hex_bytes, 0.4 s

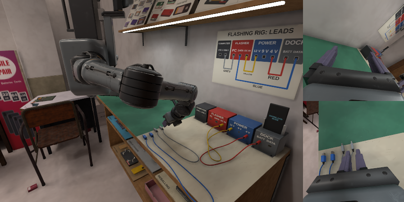R 72 418 738, -33 74 58, 87 -1 50, 17. L 68 374 1147, 99 7 -11, -6 -47 -88, 94. Base. Camera 478, -1 36 93, 100 3 0

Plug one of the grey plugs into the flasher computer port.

7CE7F384082F8027C8D06800800800800800800000800800800
